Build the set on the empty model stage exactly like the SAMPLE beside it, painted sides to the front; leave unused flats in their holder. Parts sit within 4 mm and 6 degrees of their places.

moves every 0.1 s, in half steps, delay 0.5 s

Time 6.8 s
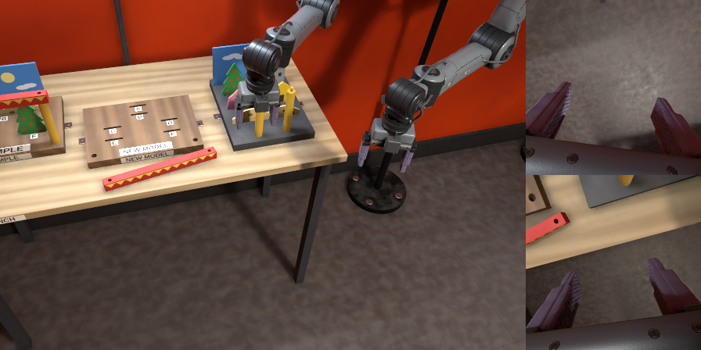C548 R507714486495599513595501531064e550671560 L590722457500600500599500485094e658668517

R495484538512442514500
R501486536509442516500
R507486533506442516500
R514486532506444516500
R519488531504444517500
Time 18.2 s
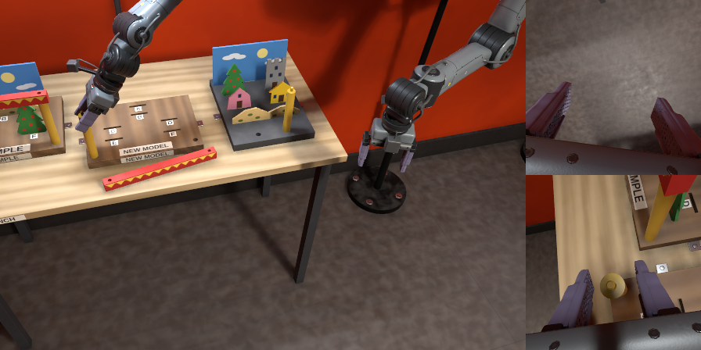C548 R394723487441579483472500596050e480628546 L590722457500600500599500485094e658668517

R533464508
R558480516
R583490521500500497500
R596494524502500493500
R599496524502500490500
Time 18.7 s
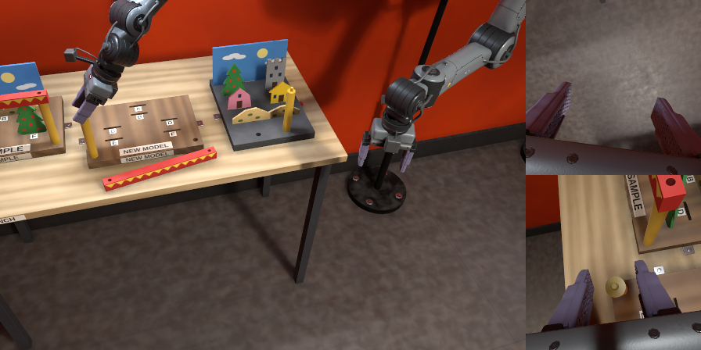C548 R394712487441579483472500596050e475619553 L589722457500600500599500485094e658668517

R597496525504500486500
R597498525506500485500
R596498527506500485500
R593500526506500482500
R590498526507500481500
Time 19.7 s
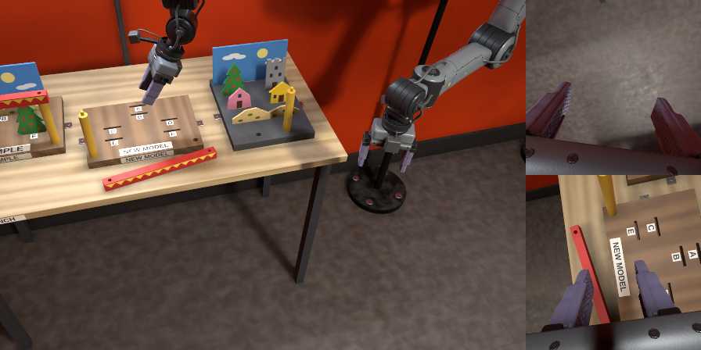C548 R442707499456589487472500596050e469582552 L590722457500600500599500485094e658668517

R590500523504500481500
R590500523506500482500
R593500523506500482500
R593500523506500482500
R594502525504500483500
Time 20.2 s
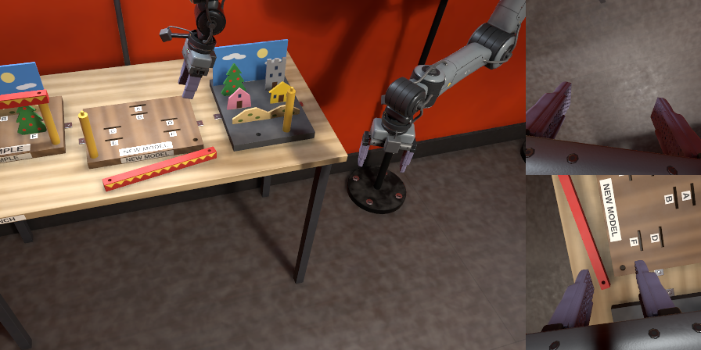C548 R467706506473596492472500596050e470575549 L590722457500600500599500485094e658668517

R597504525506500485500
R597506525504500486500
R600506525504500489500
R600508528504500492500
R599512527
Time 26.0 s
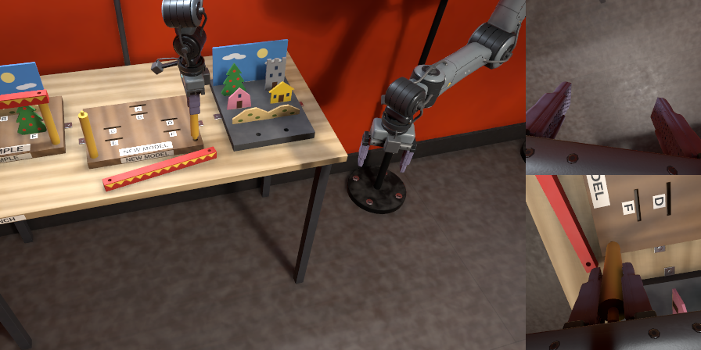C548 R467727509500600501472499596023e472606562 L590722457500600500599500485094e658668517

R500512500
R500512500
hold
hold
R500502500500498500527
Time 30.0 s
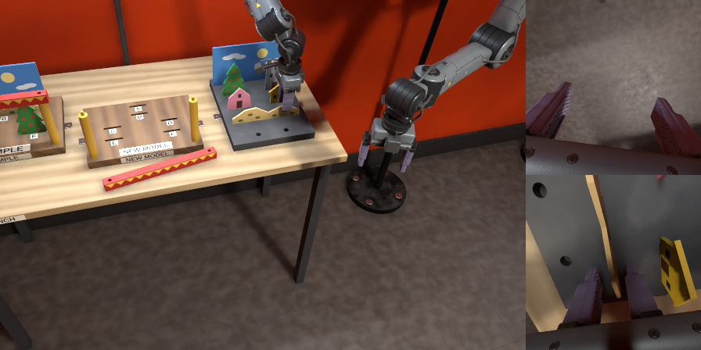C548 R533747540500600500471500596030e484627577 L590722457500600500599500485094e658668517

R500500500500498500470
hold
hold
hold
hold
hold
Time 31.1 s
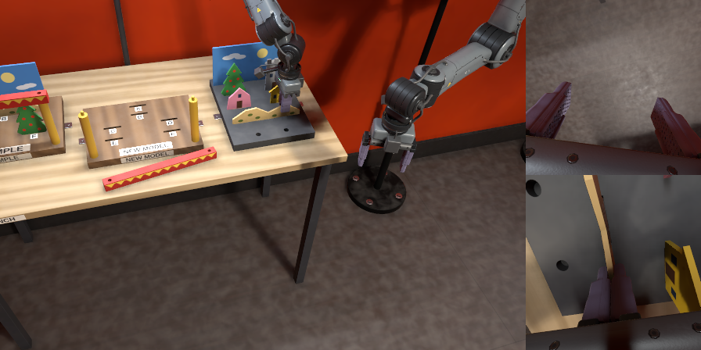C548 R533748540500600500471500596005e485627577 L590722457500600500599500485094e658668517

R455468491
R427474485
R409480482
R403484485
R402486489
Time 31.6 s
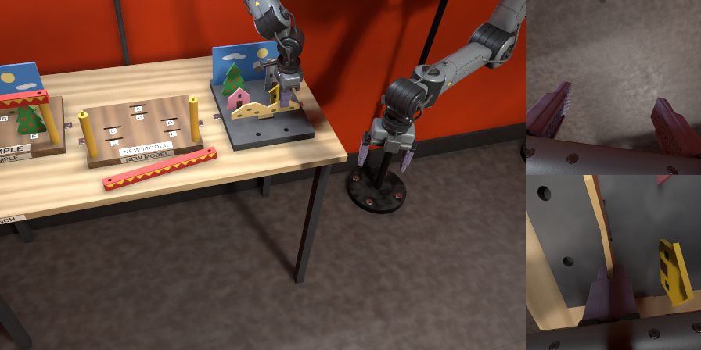C548 R531741540500600500471500596005e481621575 L590722457500600500599500485094e658668517

R401486492
R401486497
R399486501
R400490506
R400492509
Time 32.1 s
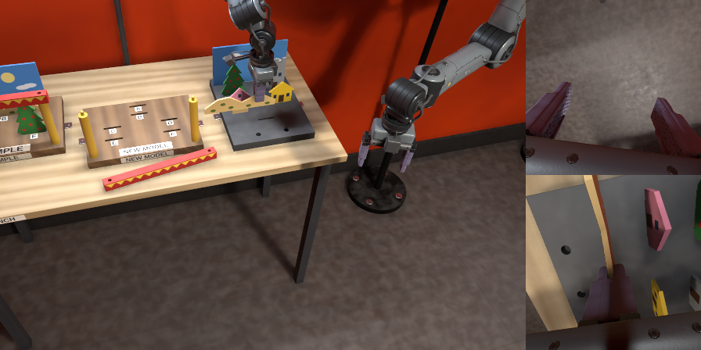C548 R507735536500600500471500596005e472604566 L590722457500600500599500485094e658668517

R400494509
R400498509
R400504509
R400508506
R402514504
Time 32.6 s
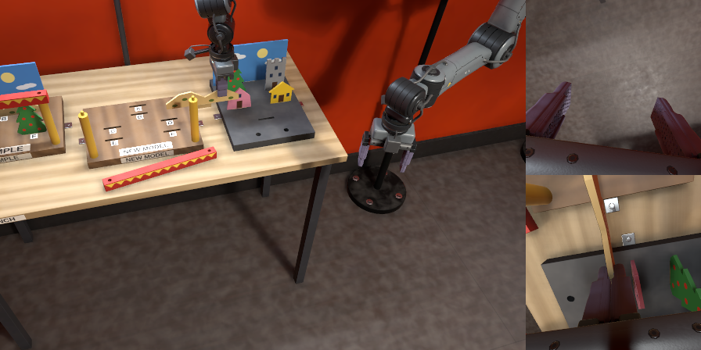C548 R479732536500600500471500596005e470590558 L590722457500600500599500485094e658668517

R403518503
R413526503
R428530501
R456532501
R479530500
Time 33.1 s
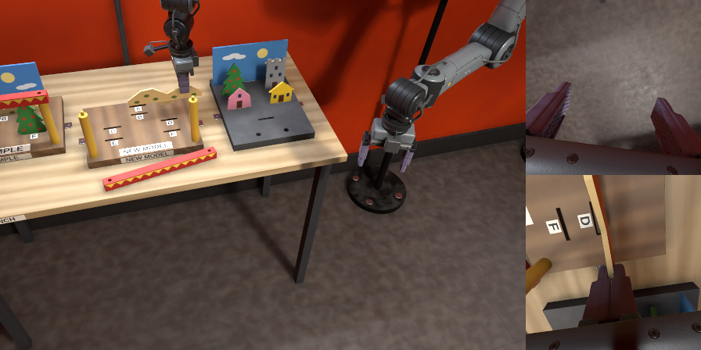C548 R451734538501600500471500596005e470594560 L589722457500600500599500485094e658668517

R492520499
hold
hold
hold
R500502500500502500500
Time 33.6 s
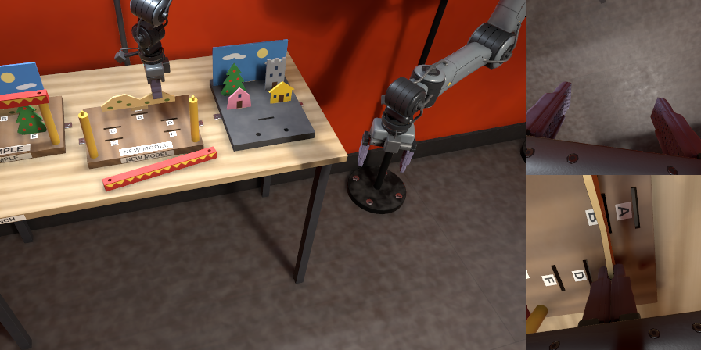C548 R435742539501600500471500596005e474613564 L590722457500600500599500485094e658668517

R500508500500504500500
R500510500
R500512500
R500514500
R500516500
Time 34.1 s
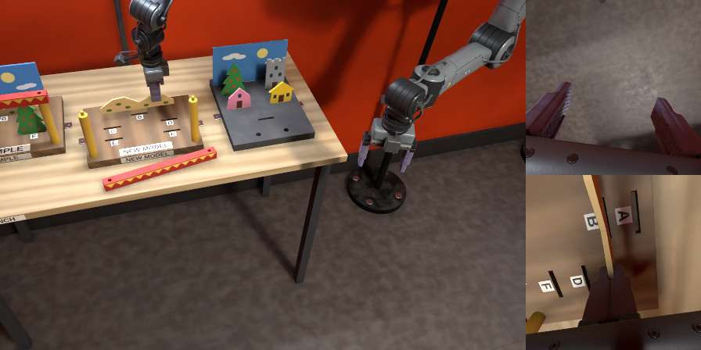C548 R434743539500600500471500596005e475614563 L590722457500600500599500485094e658668517

R498516501
R497516500
R493510498
hold
hold
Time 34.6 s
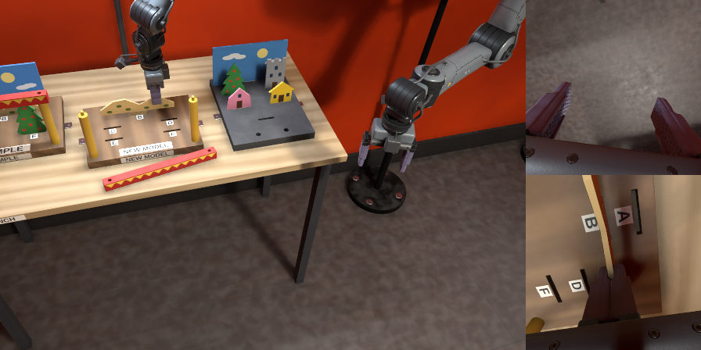C548 R435746539500600500472500596005e476618563 L590722457500600500599500485094e658668517

hold
R496496498
R499484498500500500500
R501478502
R501482502
R501490502
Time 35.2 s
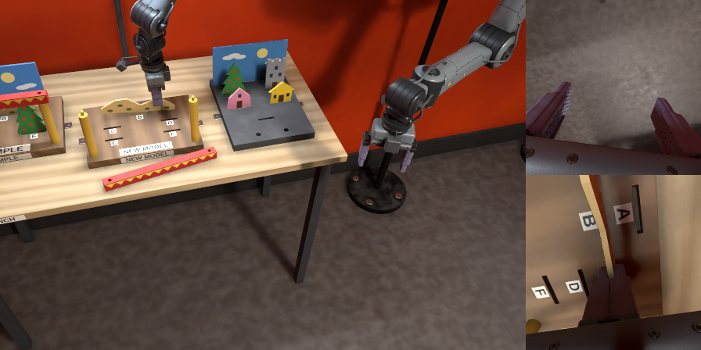C548 R435747539501600500472500596005e477619562 L590722457500600500599500485094e658668517

hold
hold
hold
R497498500500500494500
R496496498502500487500
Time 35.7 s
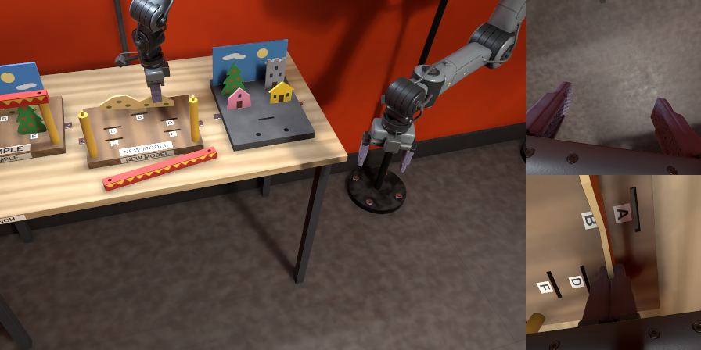C548 R435743539501600500472500596005e475615563 L590722457500600500599500485094e658668517

R497496497504500486500
R500498497504500489500
hold
hold
R498498501500500500500
hold
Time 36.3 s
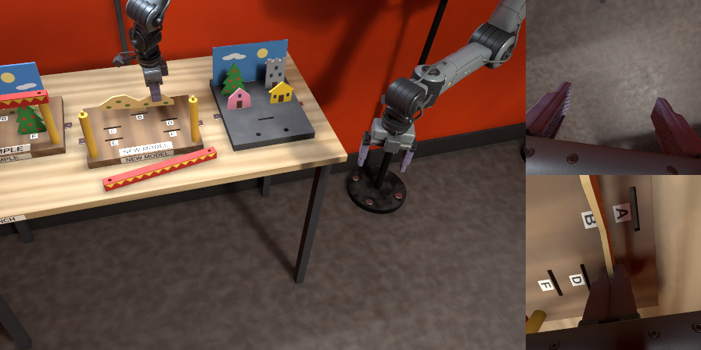C548 R434743539507600501472501596005e476618560 L590722457500600500599500485094e658668517

R500500500
R500508500
R497512500
R500508500
R500502500
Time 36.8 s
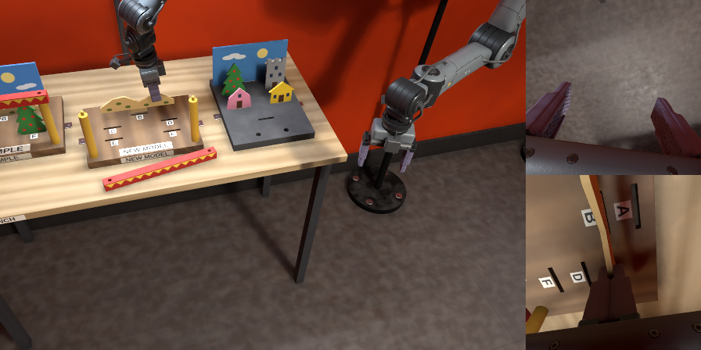C548 R435742539511599502472501596005e476620558 L590722457500600500599500485094e658668517

hold
hold
R499506498
R499512498
R502508499
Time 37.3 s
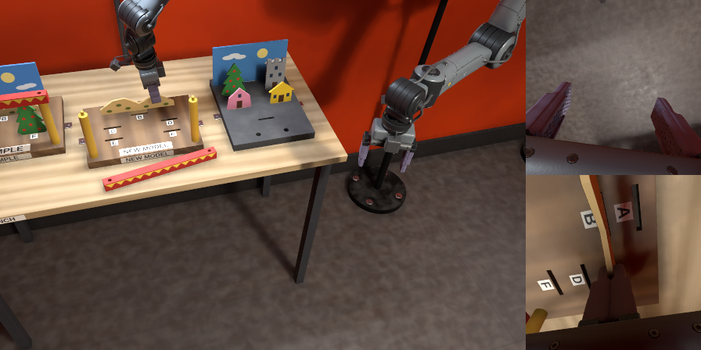C548 R435744539511599502472501596005e477622557 L590722457500600500599500485094e658668517

hold
hold
hold
R500506500500500497500
R500510500500498497500
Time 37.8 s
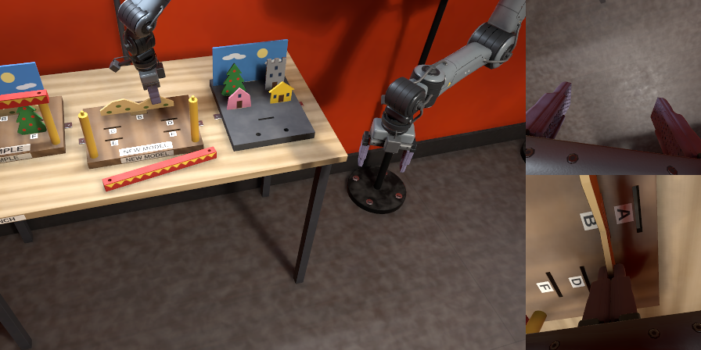C548 R435745539511599502472501596005e478623556 L590722457500600500599500485094e658668517

R499510498
R497510497
R496512498
R495510497500500500500
R495510497
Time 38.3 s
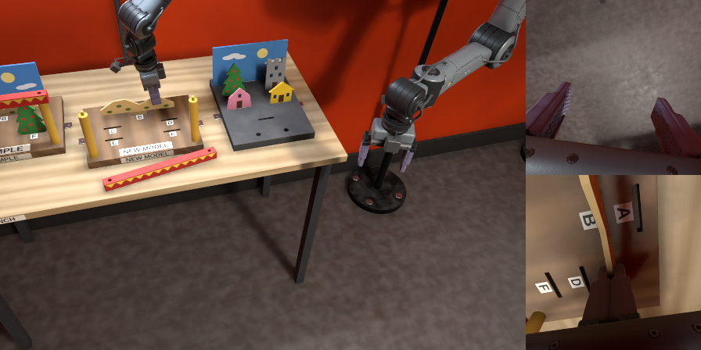C548 R435746539512599503472501596005e479625554 L590722457500600500599500485094e658668517

hold
R495510497
hold
R495508497
R499496498498500501500
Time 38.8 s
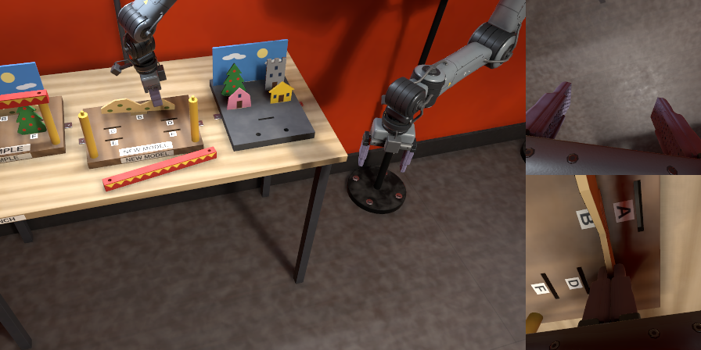C548 R435747539513599503472501596005e480628551 L590722457500600500599500485094e658668517

R500484500500500500500
R501478502
R501482502
R500490500
R500496500
hold
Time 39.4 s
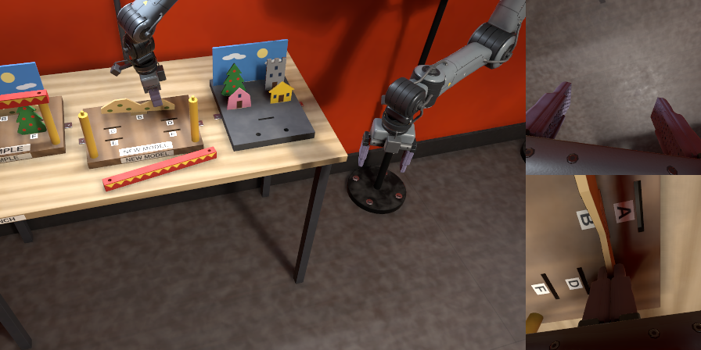C548 R435747539513599503472501596005e479626553 L590722457500600500599500485094e658668517

hold
hold
Re498504507 L500506500e500506500
R500498500e494502515 L500514500e500514500
Re490496519 L500520500e500522500
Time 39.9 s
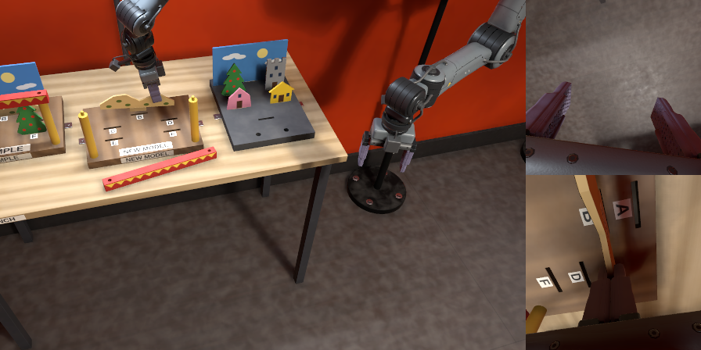C548 R435743539514599503472501596005e477623555 L589721457500600500599500485094e658668517

Re487492519 L500526500e500528500
Re487492519 L500532500e500534500
Re486492517 L500536500e500536500
R500500500e488492513 L500534500e500536500
Re488492508 L500530500e500532500
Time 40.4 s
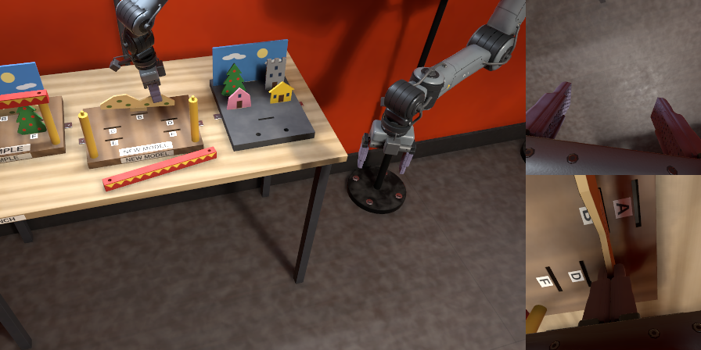C548 R435743539513599504472500596005e476623558 L590724457500600500599500485094e658671517

Re491492505 L500526500e500526500
R500500500e494494502 L500520500e500520500
Re497496500 L500512500e500512500
hold
hold
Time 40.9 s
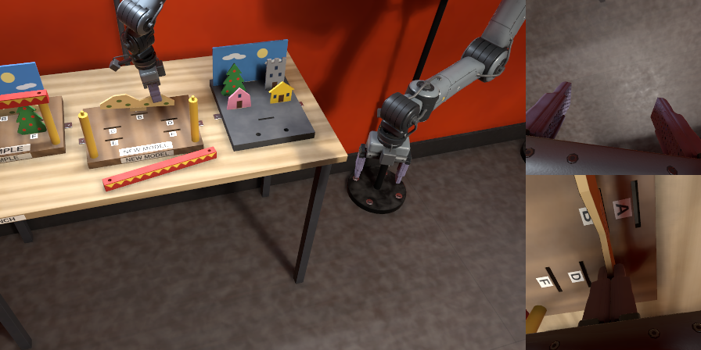C548 R435743539514599504472500596005e473621562 L590734457500600500599500485094e658680517

R495502504502500496500
R495504504504500489500
R499504498504500486500
R502502496502500487500
R502500496502500493500
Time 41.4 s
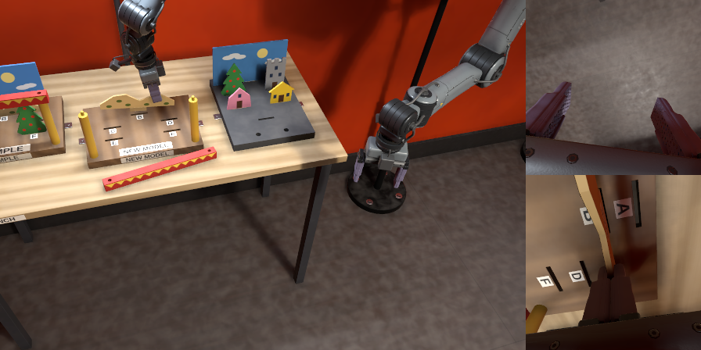C548 R435743539514599503472501596005e472619562 L590736457500600500599500485094e658683517

hold
hold
hold
R500504500
R500506500
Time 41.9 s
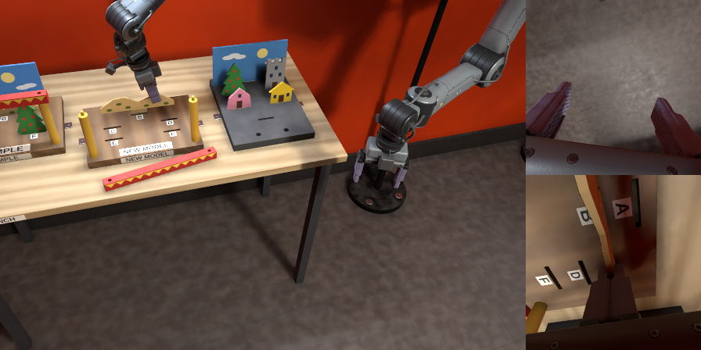C548 R435744539523597506472501596005e474631555 L590737457500600500599500485094e658683517

R500508500
R500506500
R500506500
R500506500
hold
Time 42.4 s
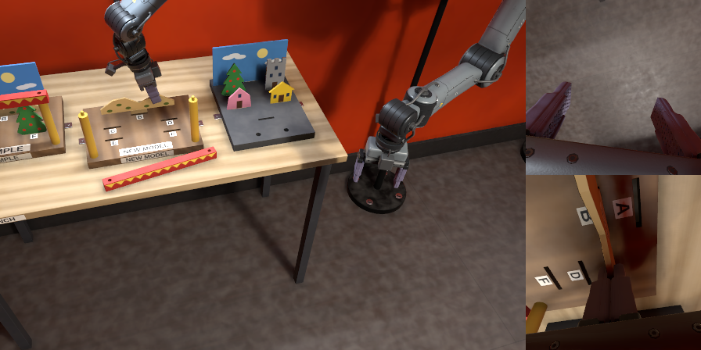C548 R435744539523597506472501596005e475631554 L590737457500600500599500485094e658683517

hold
hold
R500504500
R500508500
R500508500
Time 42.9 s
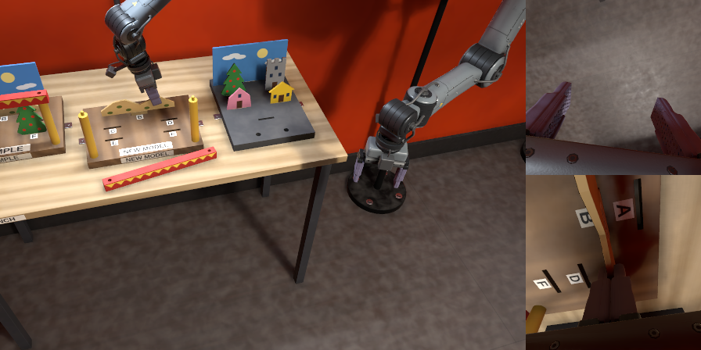C548 R435746539523597506472501596005e475633553 L590737457500600500599500485094e658683517

R500508500
R500510500
R500508500
hold
hold
R500502500500500500525
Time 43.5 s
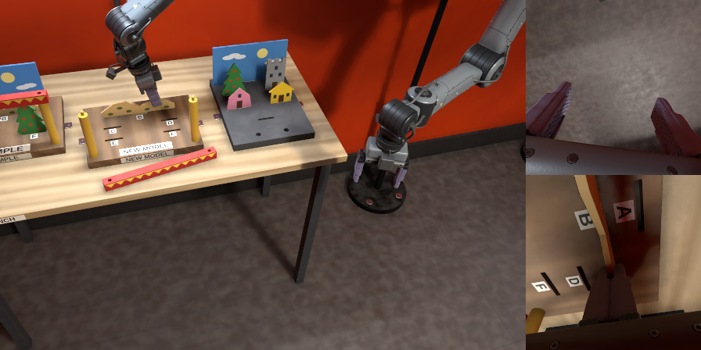C548 R435748539523597506472501596005e476635551 L590737457500600500599500485094e658683517

hold
R500500500
hold
hold
hold
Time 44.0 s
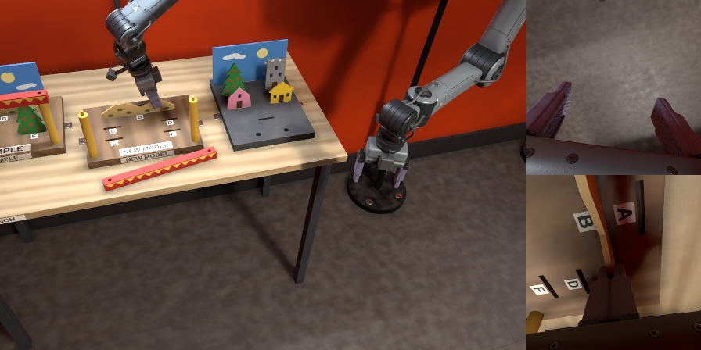C548 R435749539523597506472501596005e477636549 L590737457500600500599500485094e658683517

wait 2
R500496500 L500496500
R500482500e500486497 L500482500e500482500
R498466501e502468496 L500466500e500464500
R499454498e498454504 L499454498e500456500
R502452499e496450511 L500452500e500458500
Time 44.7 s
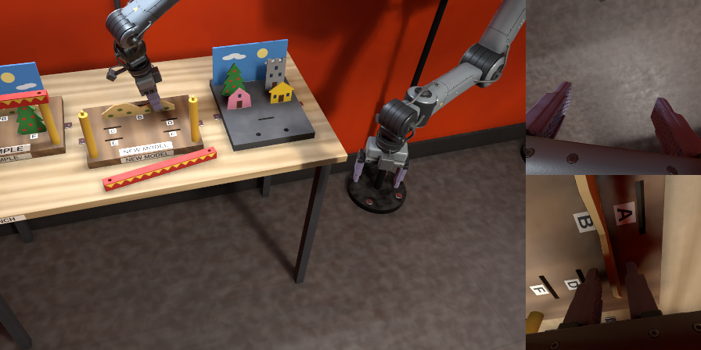C548 R435749539523597506472501596030e477636550 L590737457500600500599500485094e658683517

R500454500e498452507 L498454501e500460500
R500462500e502464496 L500464500e500460500
R502478499e506480485 L500480500e500466500
hold
hold
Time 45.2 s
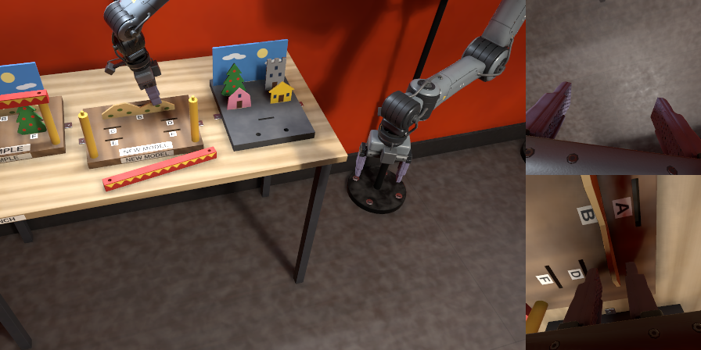C548 R435740539523597506472501596030e476627551 L590728457500600500599500485094e658674517

L500500500
hold
hold
R505486503
R514472507
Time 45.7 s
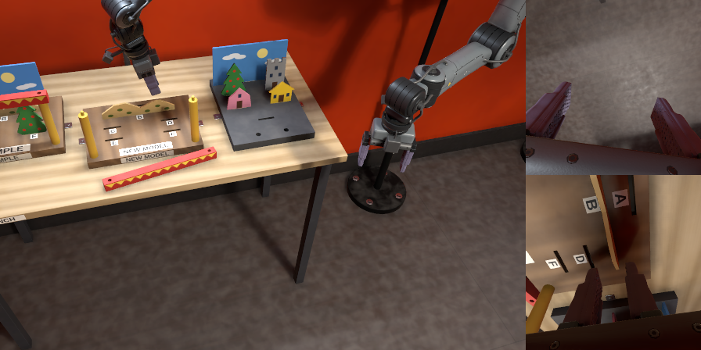C548 R435734539523597506472501596030e477622549 L590722457500600500599500485094e658668517

R519470510
R528476508498500501500e481424545
R536478509e478410524
R540478511500500500500e482406497
R551480514498500501500e484400469
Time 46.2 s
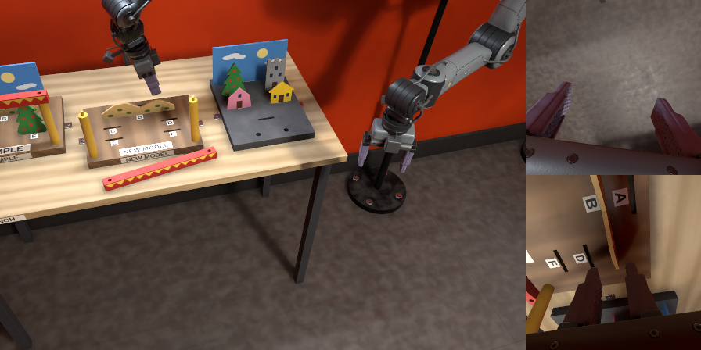C548 R436732539523597506472501596030e475617556 L590722457500600500599500485094e658668517

R562480521500500503500
R569476526498500504500
R574472529497500505500
R579470535496500508500
R581468537496500508500
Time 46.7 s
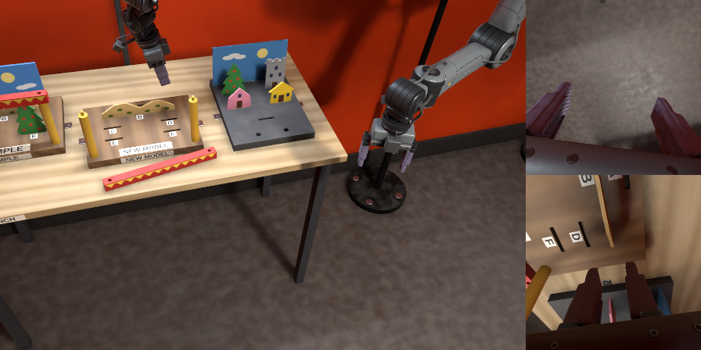C548 R444725542521597506472500596030e470592558 L589722457500600500599500485094e658668517

R578468539496500508500
R576470543496500511500
R576472546496500511500
R575476549496500508500
R574482553498500507500
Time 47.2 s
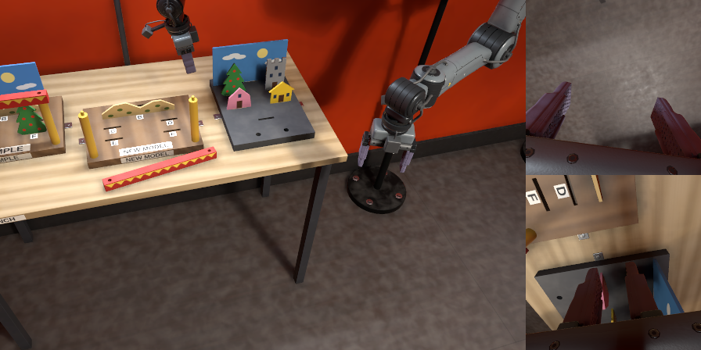C548 R465718550515599505471500596030e470572549 L590722457500600500599500485094e658668517

R573488559498500507500
R571496563498500507500
R571506566498498507500
R569514563
R559524558
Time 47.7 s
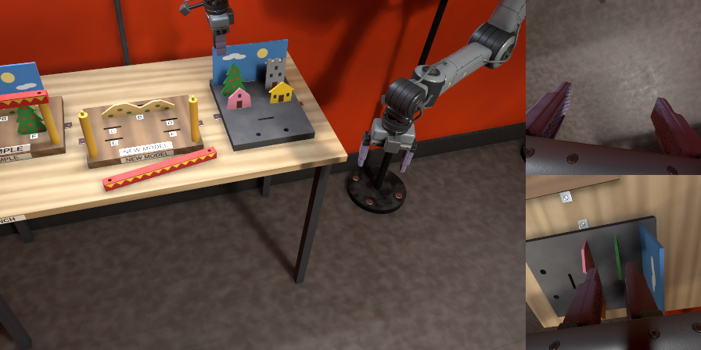C548 R486710563506600501472500596030e471567547 L590722457500600500599500485094e658668517

R546534545
R529542528
R512544514
R503540503
R500530500
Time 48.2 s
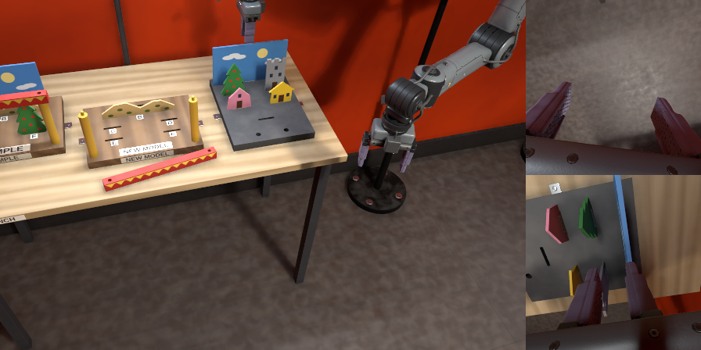C548 R506711580500600500471500596030e470580557 L590722457500600500599500485094e658668517

hold
hold
hold
R500500500
R500500500500500500470
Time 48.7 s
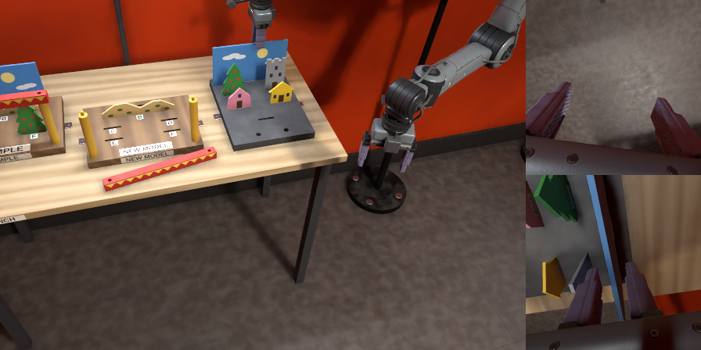C548 R511722586501600500471500596030e470591565 L590722457500600500599500485094e658668517

hold
hold
hold
hold
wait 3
R500496500
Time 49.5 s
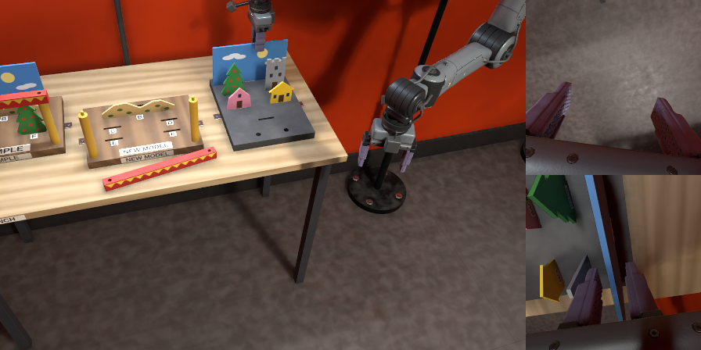C548 R511723586500600500471500596029e470592565 L590722457500600500599500485094e658668517

R500478500
R496464498
R484460493
R466462484
R437470472
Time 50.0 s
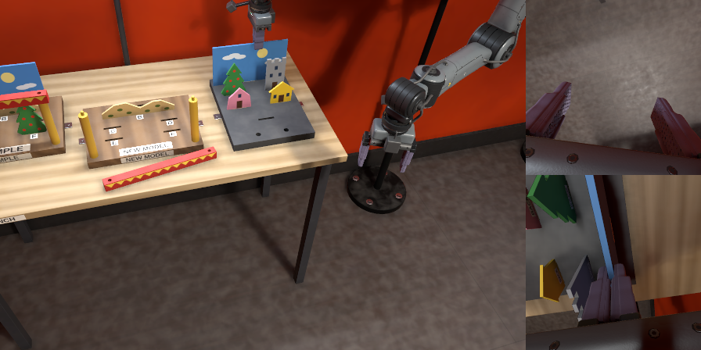C548 R511723586500600500471500596005e470591564 L590722457500600500599500485094e658668517

R415476462e502442446
R406480457
R406482457
R403484456
R402486455
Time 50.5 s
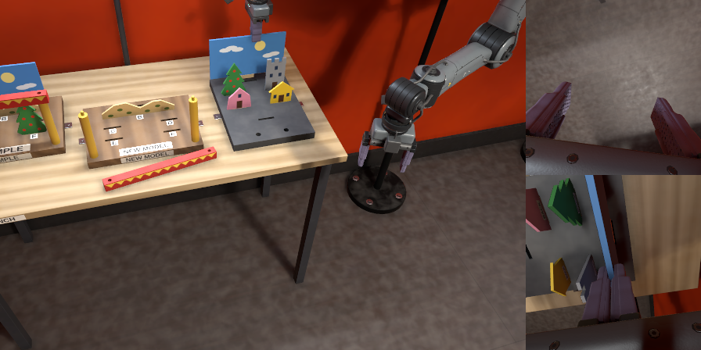C548 R505713583501600500471500596005e470580556 L590722457500600500599500485094e658668517

R402486455
R403488456
R403492456500500503500
R403496456
R402500455
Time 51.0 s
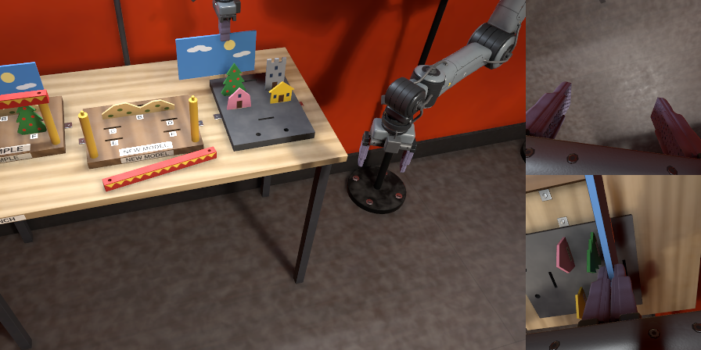C548 R479708571501600500471500596005e472567546 L590722457500600500599500485094e658668517

R402506455
R404514455
R410522458
R419528463
R437532472
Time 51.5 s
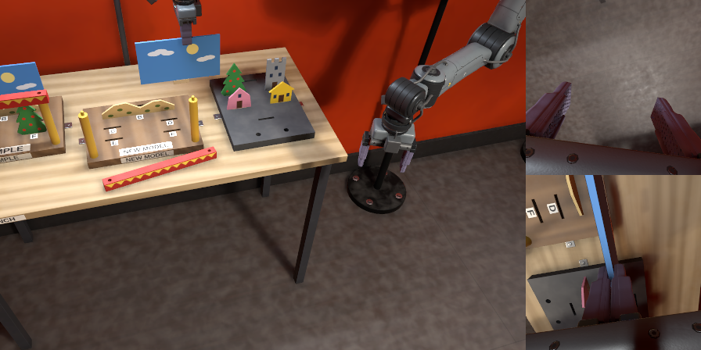C548 R452706559500600500471500596005e472565545 L590722457500600500599500485094e658668517

R463532484
R484528493
R493514498
hold
hold
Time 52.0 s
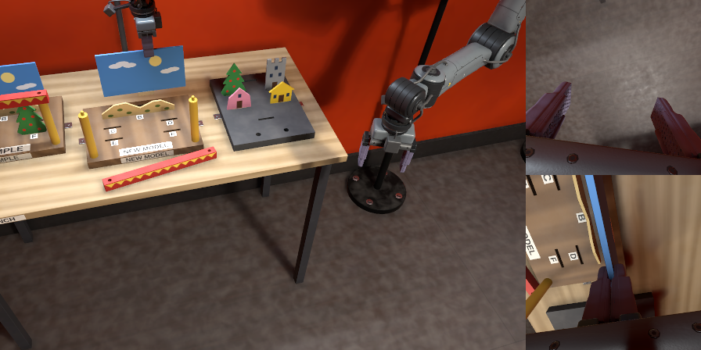C548 R427712548500600500471500596005e469579550 L589722457500600500599500485094e658668517

R502500499500502500500
hold
hold
R502506499
R502510499500500497500
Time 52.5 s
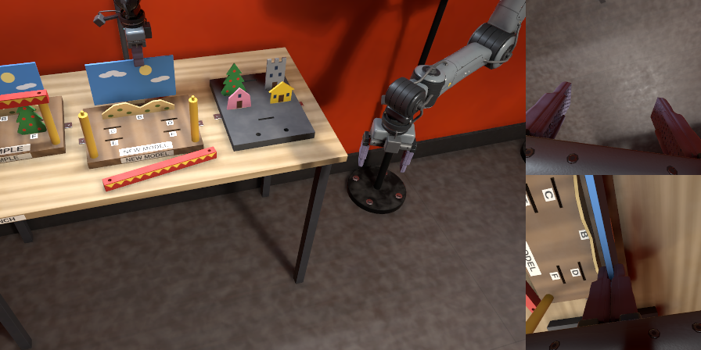C548 R423717546500600500471500596005e469584553 L590722457500600500599500485094e658668517

R500508500
hold
hold
hold
R500500500
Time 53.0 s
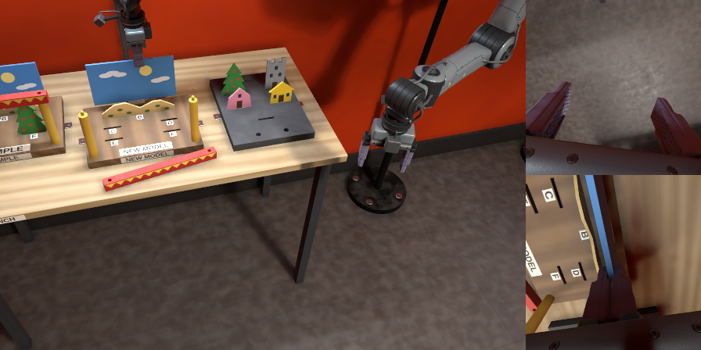C548 R424718546500600500472500596005e469586554 L590722457500600500599500485094e658668517

R500502500500498503500
R500504500
R500508500
R498512501
R498514501
R500514500500496500500
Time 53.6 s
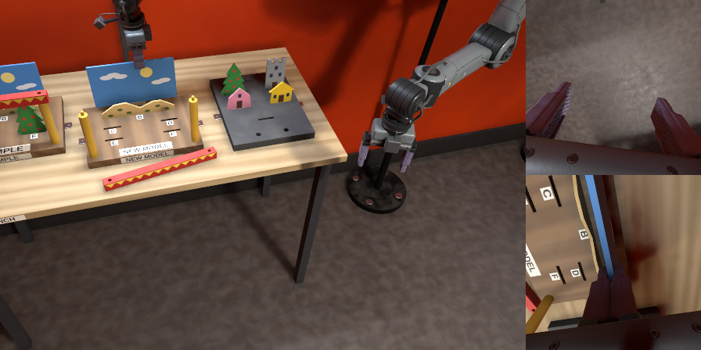C548 R424718546501600500472500596005e469586554 L590722457500600500599500485094e658668517

R500512500500494500500
R498506501
hold
hold
R500502500500498500525
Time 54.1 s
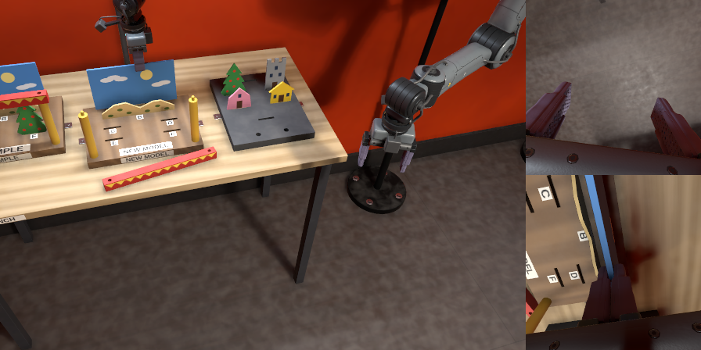C548 R424721546500600500471500596005e469590557 L590722457500600500599500485094e658668517

hold
hold
hold
hold
hold
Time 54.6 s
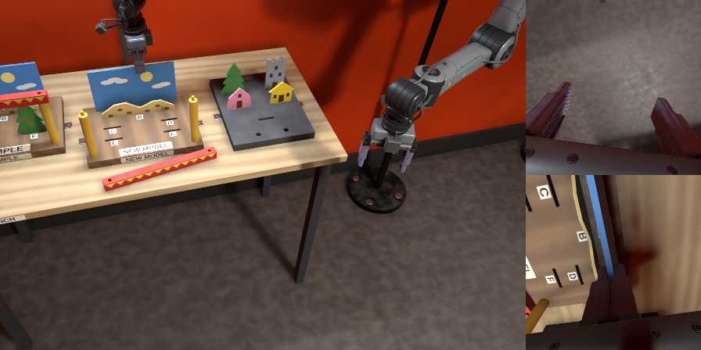C548 R423722546501600500469500595005e470592558 L590722457500600500599500485094e658668517

R500492500
R500474500e497462466
R510462502e498442452
R528462505
R554468515
